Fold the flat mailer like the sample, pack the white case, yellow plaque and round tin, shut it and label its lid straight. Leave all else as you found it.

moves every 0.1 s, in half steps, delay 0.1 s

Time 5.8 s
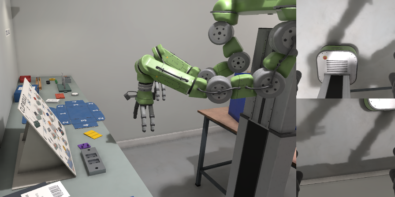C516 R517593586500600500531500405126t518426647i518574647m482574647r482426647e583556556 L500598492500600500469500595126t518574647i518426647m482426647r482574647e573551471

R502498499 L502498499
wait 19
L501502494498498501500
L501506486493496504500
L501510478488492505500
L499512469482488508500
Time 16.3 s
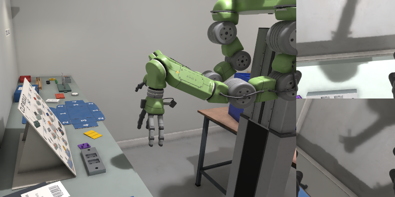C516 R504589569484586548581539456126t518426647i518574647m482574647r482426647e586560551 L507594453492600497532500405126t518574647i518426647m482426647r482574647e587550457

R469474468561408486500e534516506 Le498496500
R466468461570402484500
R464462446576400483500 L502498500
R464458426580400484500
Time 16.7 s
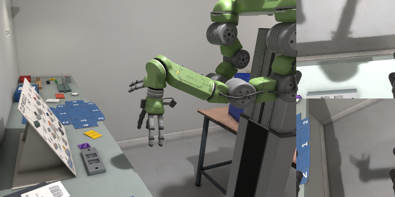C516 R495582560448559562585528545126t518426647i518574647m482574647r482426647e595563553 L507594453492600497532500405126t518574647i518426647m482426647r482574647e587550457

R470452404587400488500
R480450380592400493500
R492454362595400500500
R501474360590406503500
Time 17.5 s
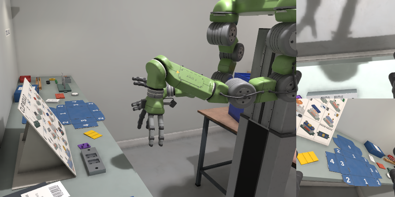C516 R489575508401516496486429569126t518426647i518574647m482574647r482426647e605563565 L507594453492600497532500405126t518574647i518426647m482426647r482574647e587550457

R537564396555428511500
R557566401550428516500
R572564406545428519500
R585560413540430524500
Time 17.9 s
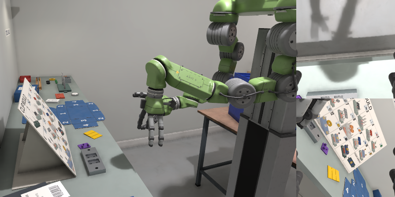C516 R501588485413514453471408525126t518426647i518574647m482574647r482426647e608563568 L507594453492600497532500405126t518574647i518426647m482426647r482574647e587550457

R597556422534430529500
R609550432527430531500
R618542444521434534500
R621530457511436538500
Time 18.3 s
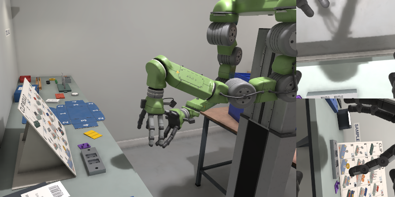C516 R520598471437512423486401497126t518426647i518574647m482574647r482426647e612571572 L507594453492600497532500405126t518574647i518426647m482426647r482574647e587550457

R613502459503438546500
R575456454494444550500
R533426448492450550500
R511422453499450547500
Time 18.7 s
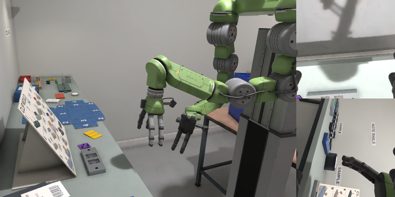C516 R542592460476496403526403497126t518426647i518574647m482574647r482426647e613579571 L507594453492600497532500405126t518574647i518426647m482426647r482574647e587550457

R502442467510454546500
R494466482518458543500
R486486499528460540500
R477504517534466537500
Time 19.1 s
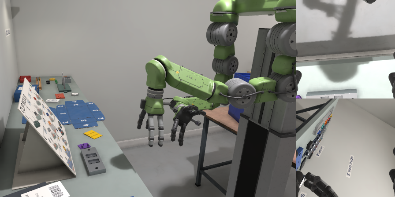C516 R542585455508505400555417500126t518426647i518574647m482574647r482426647e603583559 L507594453492600497532500405126t518574647i518426647m482426647r482574647e587550457

R465518533541472535500
R455528549548476530500
R443532565553482527500
R434534579556490526500
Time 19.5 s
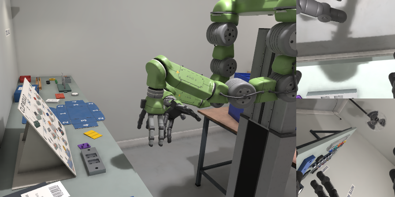C516 R534591465520540410574434487126t518426647i518574647m482574647r482426647e591583551 L507594453492600497532500405126t518574647i518426647m482426647r482574647e587550457

R433532589559492527500
R448530586561486535500
R478526565559474545500
R506516536552464550500
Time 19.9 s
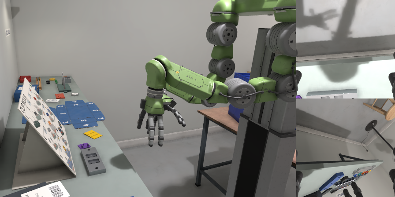C516 R524600482513577437590464475126t518426647i518574647m482574647r482426647e582581548 L507594453492600497532500405126t518574647i518426647m482426647r482574647e587550457

R516504520546462550500
R512494517538464546500
R507488520535466541500
R504482519532470537500
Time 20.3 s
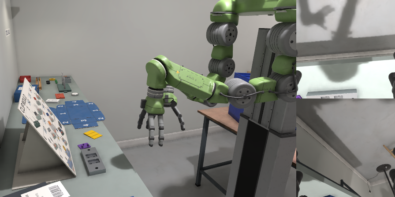C516 R526600487497593464600502496126t518426647i518574647m482574647r482426647e584580546 L507594453492600497532500405126t518574647i518426647m482426647r482574647e587550457

R500478518529474532500
R500476518526476529500
R500474516523480526500
R501474513519484523500
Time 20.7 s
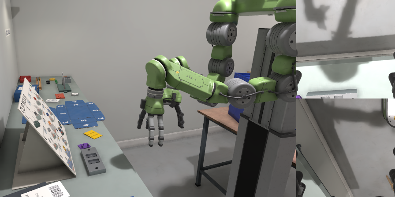C516 R525596491482596479597521514126t518426647i518574647m482574647r482426647e584580545 L507594453492600497532500405126t518574647i518426647m482426647r482574647e587550457

R501476513516486518500
R500480510513490515500
R500484508511492513500
R501486506508494510500
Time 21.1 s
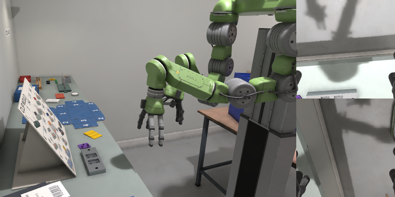C516 R524591494470595488591532527126t518426647i518574647m482574647r482426647e585579545 L507594453492600497532500405126t518574647i518426647m482426647r482574647e587550457

R501490504505496505500
hold
hold
hold
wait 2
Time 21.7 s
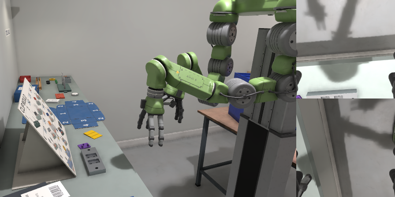C516 R524590495468594489589534529126t518426647i518574647m482574647r482426647e585579545 L507594453492600497532500405126t518574647i518426647m482426647r482574647e587550457

R504498501
hold
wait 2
R504518501t500506500i500495500m500495500r500505500 L502498500500502502500
R504534499500500502500t500511500i500489500m500489500r500511500 L501498502
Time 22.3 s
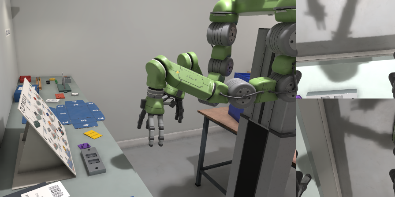C516 R524590495468594489589534529126t518426647i518574647m482574647r482426647e586580545 L507594453492600497532500405126t518574647i518426647m482426647r482574647e587550457

R502526499t500511500i500489500m500489500r500511500
Rt500509500i500489500m500489500r500511500
Rt500506500i500489500m500489500r500511500
Rt500505500i500489500m500489500r500511500
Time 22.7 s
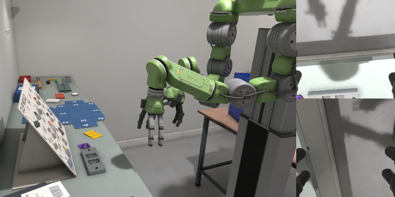C516 R524594494467594489589535529103t518440647i518559647m482559647r482440647e587582546 L507594453491600497531500405126t518574647i518426647m482426647r482574647e587550457

Rt500505500i500489500m500489500r500511500
Rt500507500i500489499m500489499r500511499 B501497500
Rt500508500i500489494m500489494r500511494 B503492501
Rt500508500i500488489m500488489r500512489 B506485502
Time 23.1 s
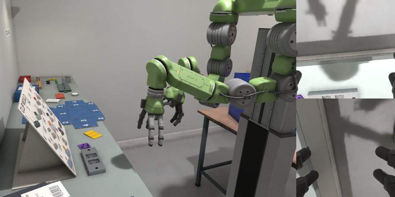C516 R524594495467594489589535529082t518447647i518546646m482546646r482454646e586582547 L506594453491600497531500405126t518574647i518426647m482426647r482574647e586550458

Rt500508498i500489485m500489485r500511485 B509478502
Rt500509494i500496493m500496493r500504493 L496500507 B511471502
Rt500509491i500497494m500497494r500503494 B513465503
Rt500509488 B516460504
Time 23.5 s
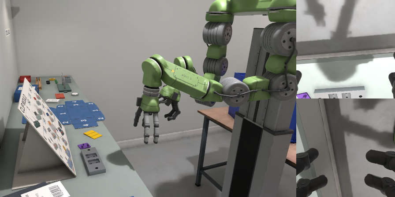C516 R517594502467594489589535530058t518459643i518533633m482533633r482467633e578582556 L500594461491600497531500405126t518574647i518426647m482426647r482574647e579550467

Rt500504494 B518455505
Rt500503495 B520451505
Rt500502497 B521447505
Rt500503499i500498499m500498499r500502499 B523442506
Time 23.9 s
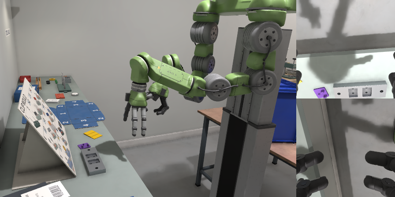C516 R504594517467594489588535531050t518466634i518532631m482532631r482468631e563582572 L487594475491600497533500406126t518574647i518426647m482426647r482574647e565550483

Rt500503501i500494498m500494498r500506498 B524438506
Rt500500499i500501500m500501500r500499500 B525436506
Rt500500497r500498501 B526434506
B527433507
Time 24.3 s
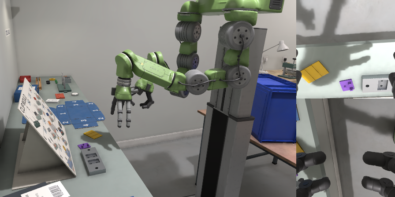C516 R485594537468594488588535533045t518468632i518530630m482530630r482470630e543582594 L469594495491600497534500406126t518574647i518426647m482426647r482574647e547550504

Rt500500499 B527432507
B527432507
B526433507
B526434507
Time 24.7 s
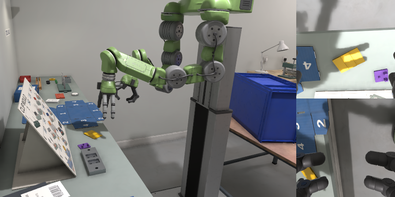C516 R467594555468594487587535534048t518468631i518532630m482532630r482469631e527582610 L452594513492600497536500407126t518574647i518426647m482426647r482574647e532550521

B525436506
B524438506
B523442506
B522446505
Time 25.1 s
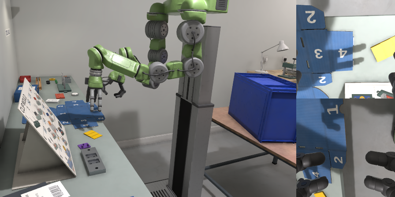C516 R446594577468594486587535536048t518468631i518532630m482532630r482469631e502582636 L431594535492600496538500408126t518574647i518426647m482426647r482574647e509550547

B520450505
B518454505
B516459504
B514465503
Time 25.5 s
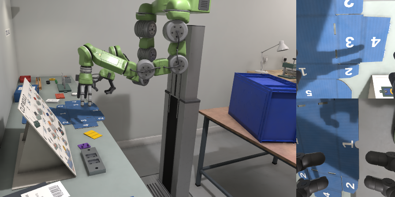C516 R430594591468594486586535537048t518468631i518532630m482532630r482469631e487582650 L416594549492600496540500408126t518574647i518426647m482426647r482574647e495550561

R504498499 B511471503
B508478502
B506484501
B504491501
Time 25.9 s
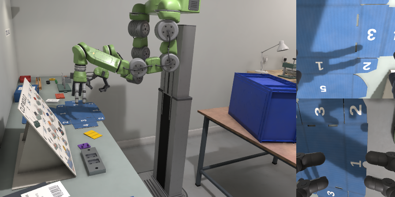C516 R421595600469594486586535538048t518468631i518532630m482532630r482469631e479582658 L408594557492600496540500408126t518574647i518426647m482426647r482574647e488550569

hold
hold
hold
hold
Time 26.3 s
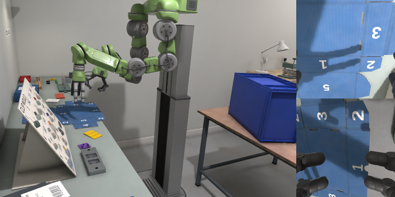C516 R421594600468594486586535538048t518468631i518532630m482532630r482469631e478582658 L408594557492600496540500408126t518574647i518426647m482426647r482574647e487550569

hold
hold
R498536500500498502500 L498534500500498500500
R495568497499496504500 L496568493
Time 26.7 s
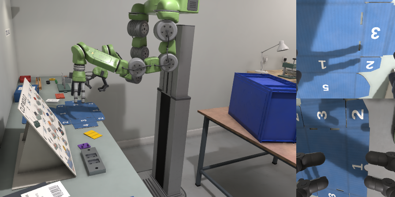C516 R421595600468594486586535538048t518468631i518532630m482532630r482469631e479583659 L407594557491600496540500409126t518574647i518426647m482426647r482574647e487551569

R493574494499496504500 L497590489500496500500
R493560496497498503500 L494590490500496500500
R498534500497498503500 L497578495
L500556498
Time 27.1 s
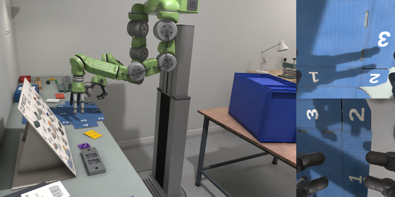C516 R419609599467593484584537540048t518468631i518532630m482532630r482468631e483584664 L406613555493600497543500410126t518574647i518426647m482426647r482574647e487558569

R502500500 L502538500
L502528500
L502524500
L504530501
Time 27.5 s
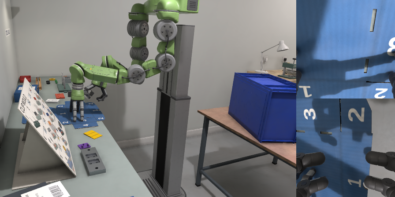C516 R419610599466593483584538540048t518468631i518532630m482532630r482468631e483584665 L406619555492600496543500410126t519575646i518426646m482426647r482574647e486560568

L504532501
Lt499498501
Lt499497501
hold
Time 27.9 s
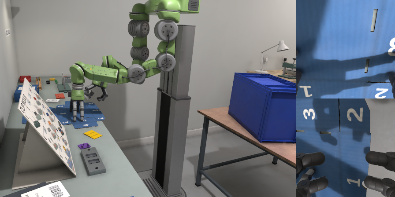C516 R419610599466593483584538540048t518468631i518532630m482532630r482468631e483584665 L406619555492600497543500410126t519576646i518426646m482426647r482574647e486559568

Lt499496502
Li500501501
R497500497
R493502496 Lt499496502
Lt499495502
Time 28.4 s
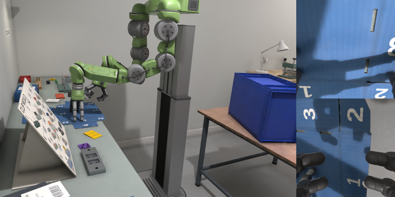C516 R419610599466593483584538540048t518468631i518532630m482532630r482468631e483584664 L406619555492600497543500410126t519575646i518426646m482426647r482574647e486559568

hold
hold
R506516501500500502500 Lt499495502i500502501
R513530505499500506500
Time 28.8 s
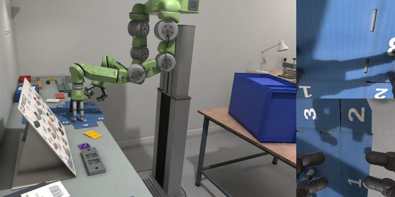C516 R419610599466592483583538540048t518468631i518532630m482532630r482468631e483584664 L406619555493600497543500410126t519575646i518425646m482426647r482574647e486559568

R509536504 Lt499494502
R501534502
R496520499
R496508499 Lt499494502
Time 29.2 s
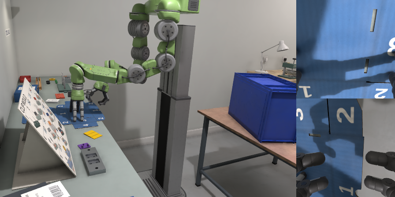C516 R421617600463592483582540540048t518468631i518532630m482532630r482468631e486584669 L406619555492600497543500410126t519575646i518425646m482426647r482574647e486559568

L504532501i500503501
Lt499493502
R497504497
R497524497498500501500 L504528501t499493503
R495542497497498503500 L504524501i500504502
R492540498497498505500 Lt499492503
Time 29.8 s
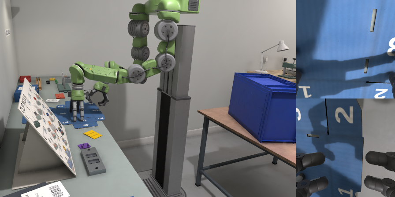C516 R421620600463591482582541539048t518468631i518532630m482532630r482468631e488584671 L406619555493600496543500410126t519575646i518425646m482426647r482574647e486559568

R491526496
R483512492
R476504488 Li500505502
R476496488 Lt499492503
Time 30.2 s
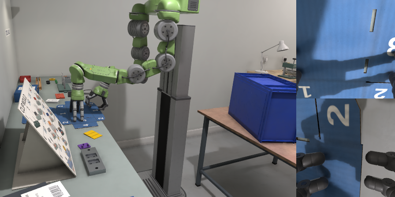C516 R418625599461590481581543539048t518468631i518532630m482532630r482468631e487584670 L406619555493600496543500410126t518575646i518425646m482426647r482574647e486559568

R482488489503500497500
R489478495504500493500 Li500506502
R491468496505500489500
R489466495505500489500i500499500m500499500 Li500506503
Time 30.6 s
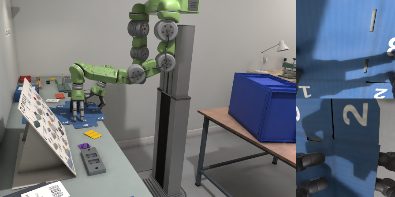C516 R416622598464592482582540540049t518468631i518533631m482533631r482468631e484585665 L406619555493600496543500410126t518575646i518425646m482426647r482574647e486559568

R485466492504500491500i500498500
R480462489500502498500i500497499m500497499 Lt499491503i500507503
R474456488499500504500i500496499m500496499
R467460484496500507500i500495498m500495498
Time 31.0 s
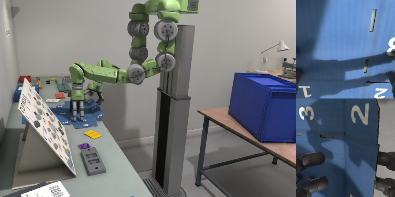C516 R413615596467593484584537540051t518468631i518535632m482535632r482468631e479584660 L406619555493600496543500410126t519575646i518425646m482426647r482574647e486559568

R460466480496500507500i500494498m500494498
R456478477495502505500 Li500508503
R452488476492500500500i500493498m500494498
R454502479i500494498m500494498 L506524501500502500500t498491504
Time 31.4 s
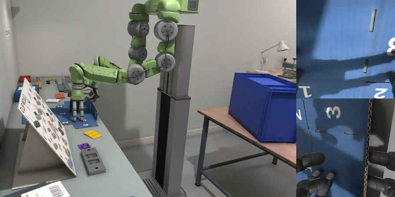C516 R405609592463591480582542539050t518468631i518534631m482534631r482468631e474583655 L405619555492600496544500410126t519575646i518425646m482426647r482574647e486559568

R458512480499500496500i500493498m500494498
R465520481504500493500 Li500509503
R469524484504500491500 Lt499491503
R475526486505500489500
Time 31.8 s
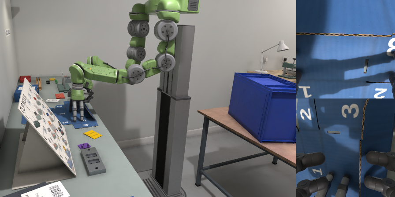C516 R397611589467592480584538539048t518468631i518533630m482530630r482468631e468582650 L405619555492600496544500410126t518574647i518425646m482426647r482574647e486559568

R480528489504500491500m500500501
R486528490m500502502 Lt500491502i500509503
R491520496500500498500m500503503
R508492508504500499500i500497502m500504504 Li500510503
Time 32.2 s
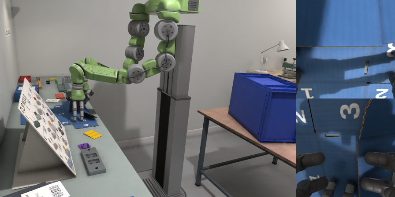C516 R395614588472594483586533540046t518468631i518530628m482528627r482468631e464581647 L405619555492600496544500410126t517574647i518425646m482426647r482574647e486559568

R525464525509500498500i500498503m500506505 Lt501490503
R530452555512500495500i500499503 Li500510504
R530456581513500491500i500503501m500505503 Li500511504
R524470598513500489500i500503500m500501500
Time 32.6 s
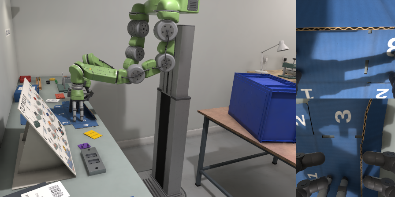C516 R399607595475596488587528542045t518468631i518529631m482533632r482468631e466581650 L405619555493600496543500410126t519574646i518424646m482426647r482574647e486559568

R524486605513500487500m500499499
R538504600513500487500 Li500512505
R555518587515500489500m500499499
R568534576513500491500 Li500512505
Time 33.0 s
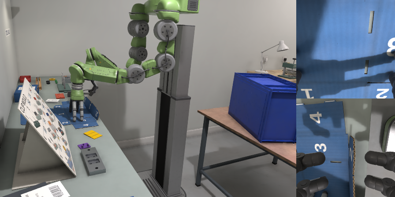C516 R406604616482598496588517544047t518468631i518532631m482533631r482468631e473581658 L405619555493600496543500410126t519574646i518425646m482426647r482574647e486559568

R571546564510502492500 Li500512504
R558560543508502492500 Li500513504
R538566521506500493500
R519546507
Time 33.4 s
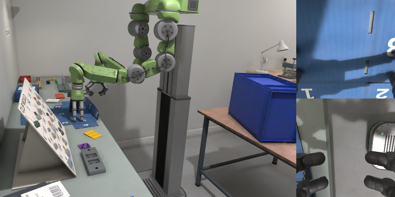C516 R419614628488599503589510544047t518468631i518532631m482532631r482468631e486583666 L405619555492600496544500410126t518575646i518425646m482426647r482574647e486559568

R506516501 Lt500489504
hold
Li500513504
hold
hold
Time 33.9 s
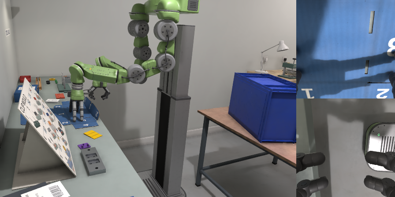C516 R421618629488599503589509544047t518468631i518532631m482532631r482468631e487583667 L405619555492600496543500410126t518575646i518425646m482426647r482574647e486559568

R500502498 Li500514505
R502502499 Lt500488504
hold
Re503480503
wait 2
R450500484500496502500t500504500i500495500m500495500r500505500
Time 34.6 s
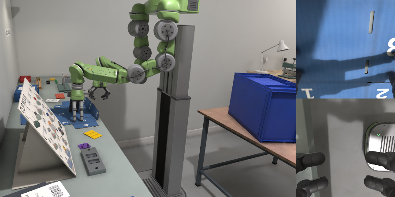C516 R421618629488599503589509544047t518468631i518532631m482532631r482468631e487583667 L405619555492600496543500410126t519575646i518425646m482426647r482574647e486559568

R407500469497490505500 Li500515505
R408498462492492506500i500495500m500495500r500505500 Lt500488504
R437500462490496506500t500506500i500495500m500495500r500505500
R457500457490500506500t500505500i500495500m500495500r500505500
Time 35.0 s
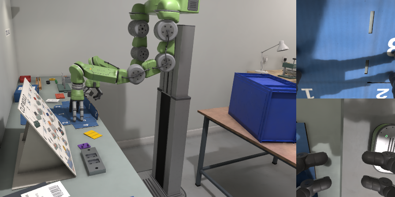C516 R406618622486599499587513548039t518472631i518527631m482527631r482474630e475584660 L405619555492600496543500410126t519575646i518425646m482426647r482574647e486559568

R467498451491500504500i500495500m500495500r500505500 Li500515504
R479496441491500504500t500502500i500495500m500495500r500505500
R494498439491500504500t500502500i500495500m500495500r500504501
R512500443493500504500t500503500i500495500m500495500r500504501 Li500515505
